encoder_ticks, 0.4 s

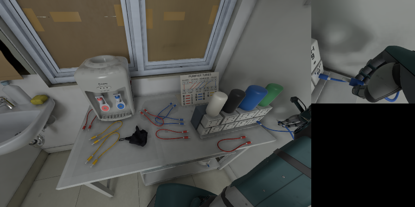R joints 47 31 78 38 38, 538 -464 905, 30 23 -93, 22 -96 -17, 8, tips 14 34 124, 20 58 126, 4 57 125. Torso joints 437. Base. Camera 22 190 1397, 73 15 -66, 20 -98 0
2582,2400,2937,2481,2484,8,14,34,124,20,58,126,4,57,125,437,0,0,2048

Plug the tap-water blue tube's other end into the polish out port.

2551,2458,2913,2372,2485,0,17,52,119,20,45,121,5,51,122,438,0,0,2048
